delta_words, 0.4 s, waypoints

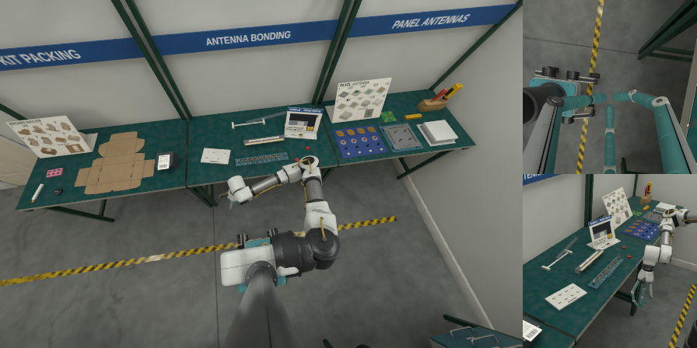R -186 1102 295, -21 98 -7, 21 11 97, 14, tips 0 -13 199, 12 6 199, -12 7 200. Base. Camera 1161, 0 91 41, 100 0 0

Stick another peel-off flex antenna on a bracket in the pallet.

R right 5 down 13 away 64 tipaway 17 cw 13 tipleft 3 open 1t500500500i500500500m500500500
